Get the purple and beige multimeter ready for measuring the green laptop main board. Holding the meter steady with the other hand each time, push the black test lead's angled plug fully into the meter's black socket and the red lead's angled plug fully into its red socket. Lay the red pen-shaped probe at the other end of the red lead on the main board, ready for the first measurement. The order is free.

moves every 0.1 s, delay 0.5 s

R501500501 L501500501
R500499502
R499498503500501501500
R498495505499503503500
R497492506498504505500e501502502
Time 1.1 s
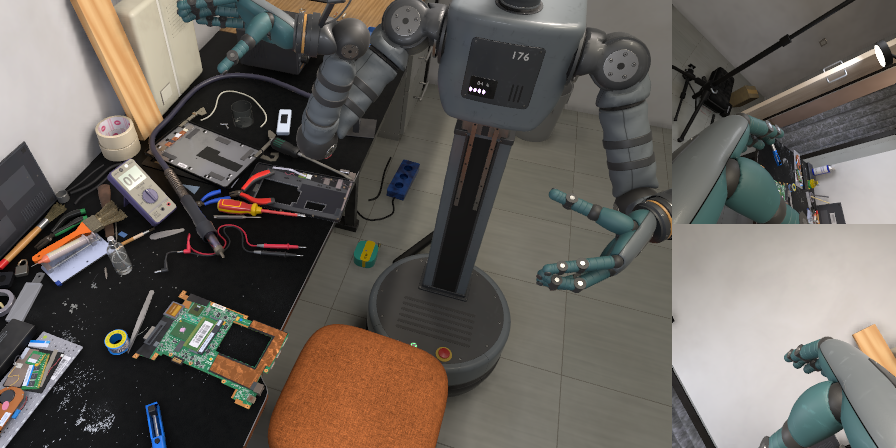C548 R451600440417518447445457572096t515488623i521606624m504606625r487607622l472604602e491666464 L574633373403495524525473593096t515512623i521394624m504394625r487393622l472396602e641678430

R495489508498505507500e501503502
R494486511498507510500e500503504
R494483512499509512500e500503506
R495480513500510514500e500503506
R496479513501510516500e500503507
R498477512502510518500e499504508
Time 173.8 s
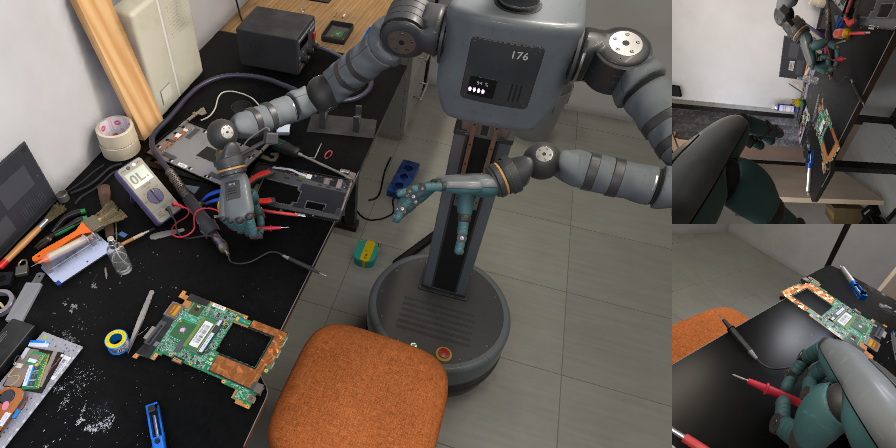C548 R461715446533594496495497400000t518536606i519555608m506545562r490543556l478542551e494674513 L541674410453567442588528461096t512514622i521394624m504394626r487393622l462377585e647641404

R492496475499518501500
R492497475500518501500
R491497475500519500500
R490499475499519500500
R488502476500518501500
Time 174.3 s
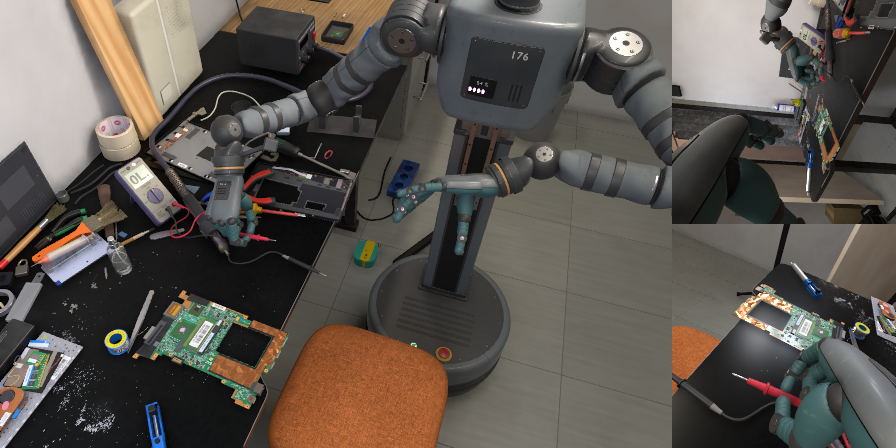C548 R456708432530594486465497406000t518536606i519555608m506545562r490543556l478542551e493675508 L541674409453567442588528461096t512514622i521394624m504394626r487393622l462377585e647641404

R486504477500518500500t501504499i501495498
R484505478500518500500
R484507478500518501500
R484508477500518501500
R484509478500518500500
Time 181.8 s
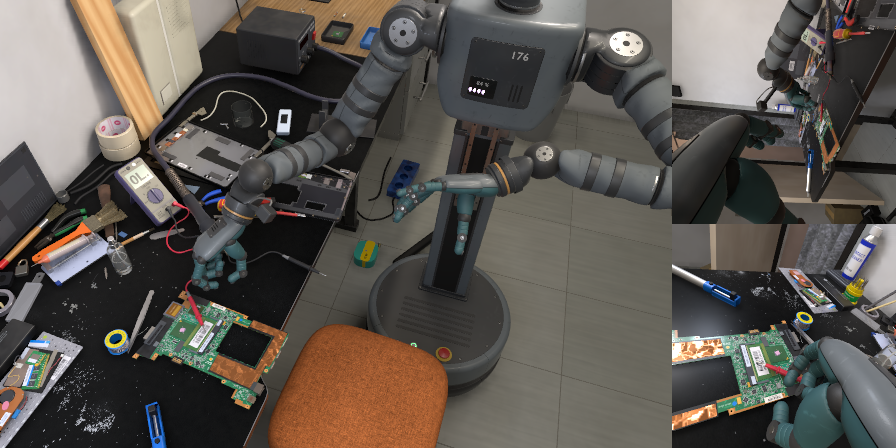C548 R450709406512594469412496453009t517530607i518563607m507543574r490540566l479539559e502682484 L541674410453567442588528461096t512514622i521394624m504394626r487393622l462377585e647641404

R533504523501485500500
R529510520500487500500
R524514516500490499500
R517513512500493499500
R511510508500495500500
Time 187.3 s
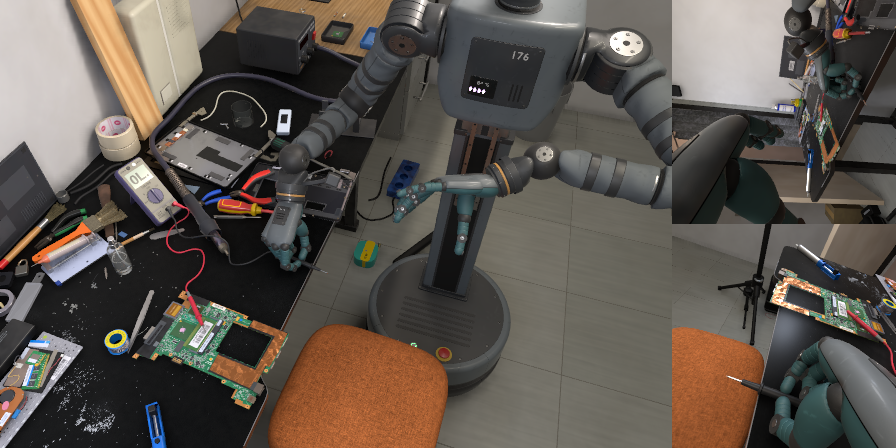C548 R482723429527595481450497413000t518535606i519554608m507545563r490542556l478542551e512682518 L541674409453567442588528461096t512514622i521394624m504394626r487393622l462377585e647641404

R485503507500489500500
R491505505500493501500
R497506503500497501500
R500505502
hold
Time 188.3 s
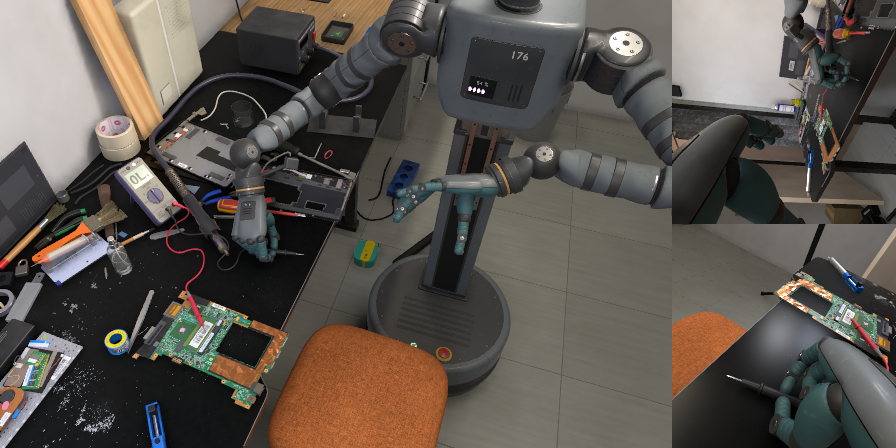C548 R468724436531595491482497402000t518535606i519554608m507545563r490543556l478542551e495674516 L541674410453567442588528461096t512514622i521394624m504394626r487393622l462377585e647641404

Rt500501500i500499500
Rt500499500i500501500
Rt500498500
Rt500498500i500502500
Rt500497500i500503500
Rt500494501i499507500m500499502r500499501l500499501
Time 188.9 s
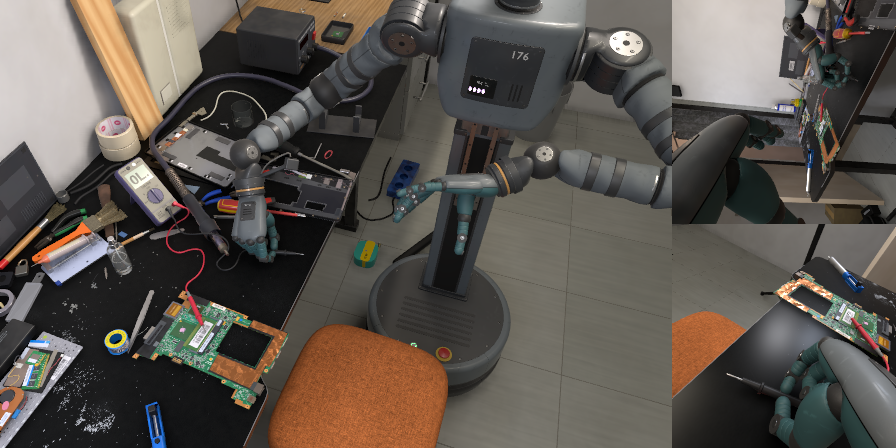C548 R468724436531595491482497402000t518535606i519554608m507545563r490543556l478542551e495674516 L541674410453567442588528461096t512514622i521394624m504394626r487393622l462377585e647641404

Rt499490501i498513500m500499505r500499502
Rt499487501i498516500m500500506r500498506l500499504
Rt499491500m500500506r500499504l501497505
Rt499495500m499500506r500497504l501499506
Ri500502499m499499505r500499505
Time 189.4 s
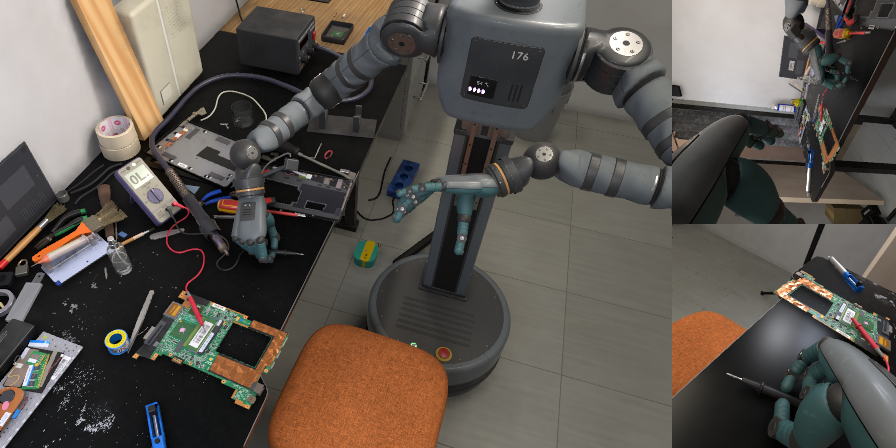C548 R468724436531595491482497402004t518532606i519556608m507545563r490543556l478542551e495674516 L541674409453567442588528461096t512514622i521394624m504394626r487393622l462377585e647641404

Rm500499503l500501503
Rt500499500r500501503l500500502
Rm500500501
hold
hold
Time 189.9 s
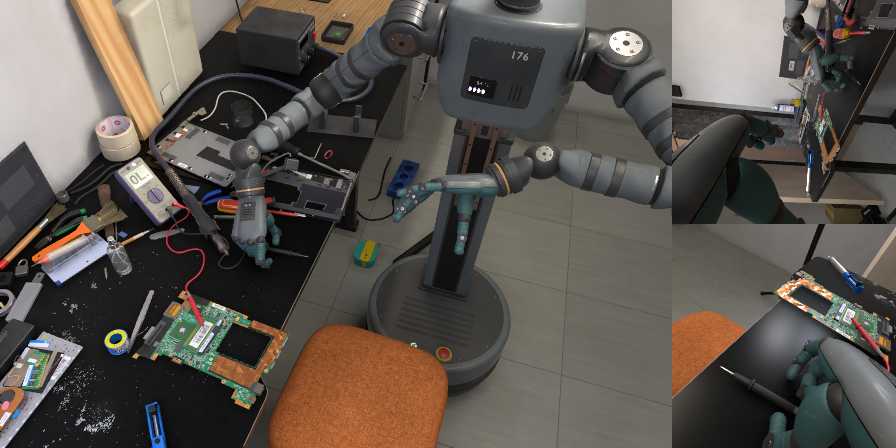C548 R468724436531595491482497402026t516519607i517574608m506544571r490541561l478539556e495674516 L541674410453567442588528461096t512514622i521394624m504394626r487393622l462377585e647641404

R501495501
R502491501
R502487500t500501500
R501484500
R502474500t500501500
R504465499t500501500
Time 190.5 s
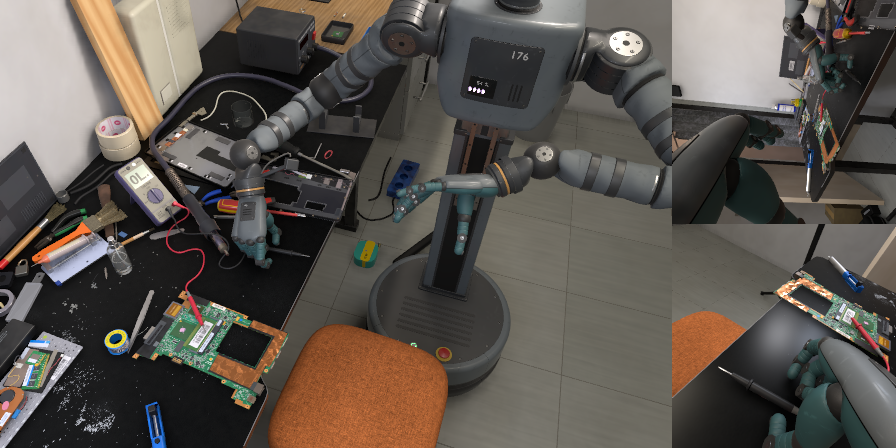C548 R468724436531595491482497402027t516518607i517575607m506544574r490540566l478539559e495674516 L541674409453567442588528461096t512514622i521394624m504394626r487393622l462377585e647641404

R507462498500502500500
R511463496500505500500
R513464494500506500500
R515464494500506499500
R515465493500506499500
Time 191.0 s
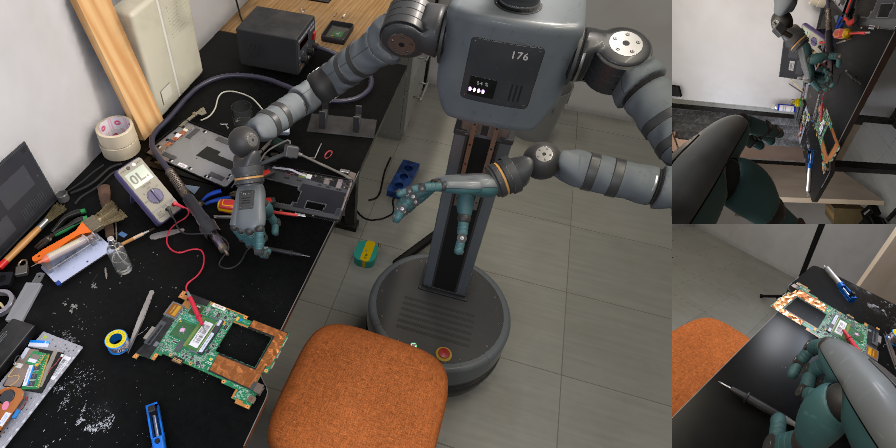C548 R468713436531595491482496402026t516519607i517575607m506544574r490540566l478539559e494671518 L541674410453567442588528461096t512514622i521394624m504394626r487393622l462377585e647641404

R515465493500506500500
R515466493500506500500
R514470494500506500500
R511476496499505500500
R509482497499503499500
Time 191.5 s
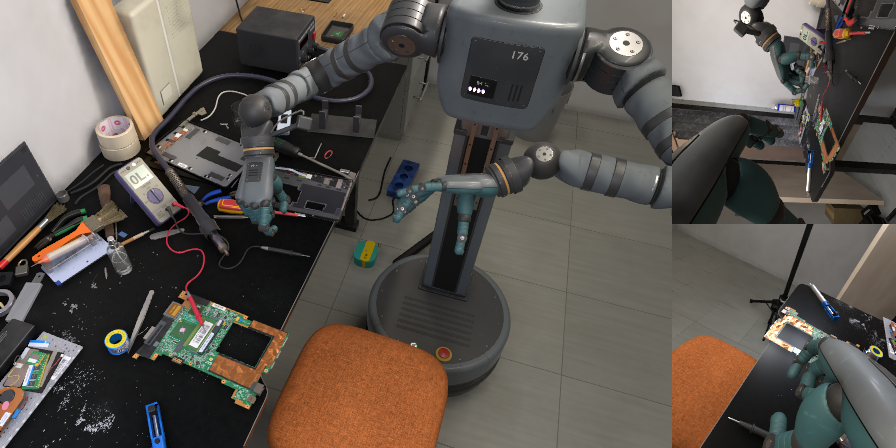C548 R474694433530595488472497404025t516519607i517575607m506544574r490540566l478539559e491667520 L541674409453567442588528461096t512514622i521394624m504394626r487393622l462377585e647641404

R505490499500501499500
R502496500
R502499501500500500500
hold
hold
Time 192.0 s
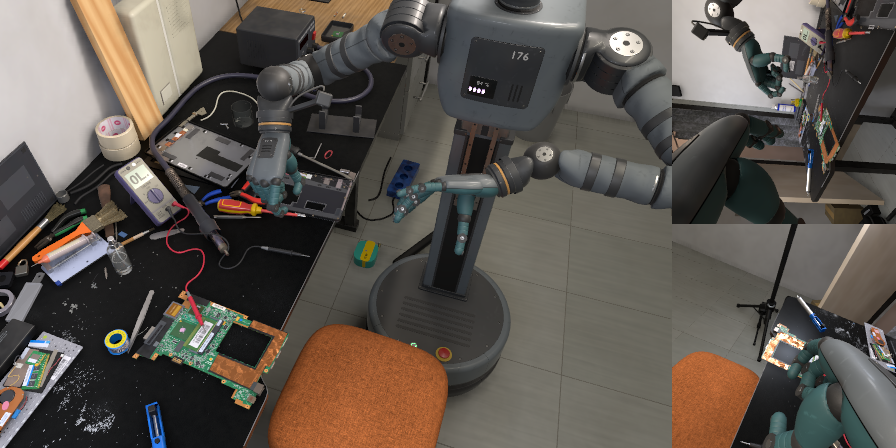C548 R481678429528595485463496407025t516519607i517575607m506544574r490540566l478539559e487664518 L541674409453567442588528461096t512514622i521394624m504394626r487393622l462377585e647641404

hold
hold
hold
hold
hold
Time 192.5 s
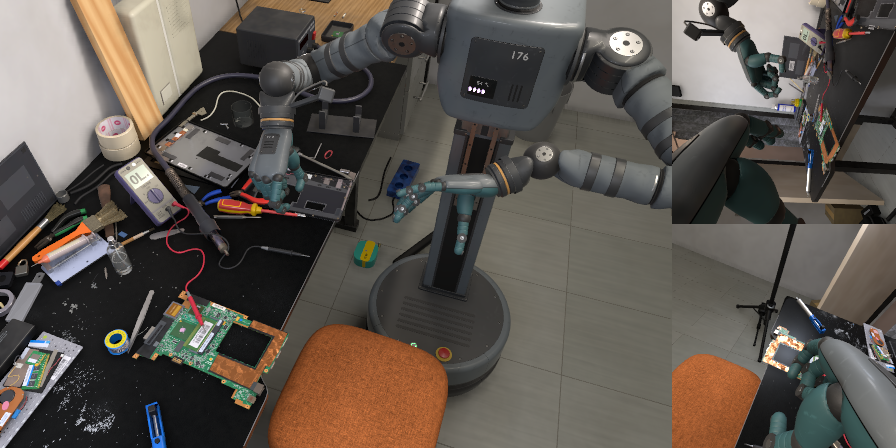C548 R482676429529595485462497408025t516519607i517575607m506544574r490540566l478539559e485663517 L541674410453567442588528461096t512514622i521394624m504394626r487393622l462377585e647641404

hold
hold
hold
hold
hold
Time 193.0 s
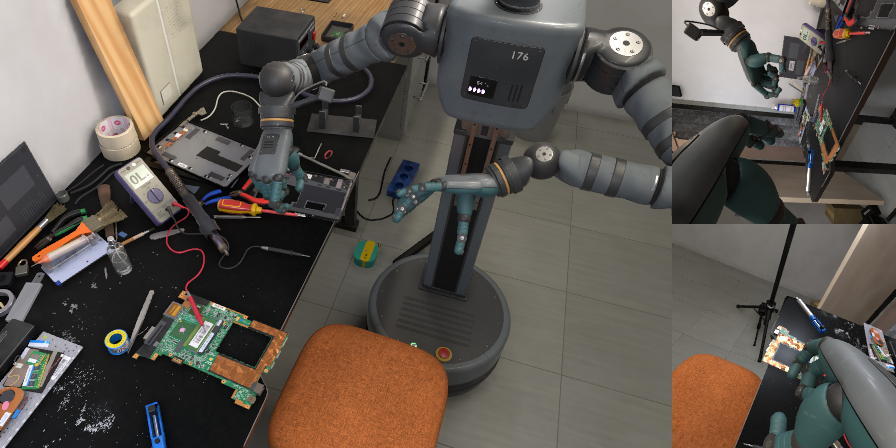C548 R481676429529594485462497408025t516519607i517575607m506544574r490540566l478539559e485663517 L541674410453567442588528461096t512514622i521394624m504394626r487393622l462377585e647641404

hold
hold
hold
hold
hold
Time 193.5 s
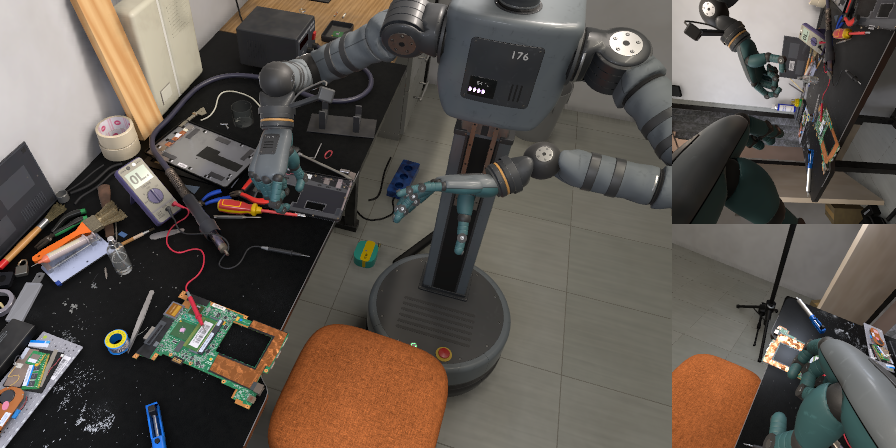C548 R481676429529594485462497408025t516519607i517575607m506544574r490540566l478539559e485663517 L541674410453567442588528461096t512514622i521394624m504394626r487393622l462377585e647641404

done
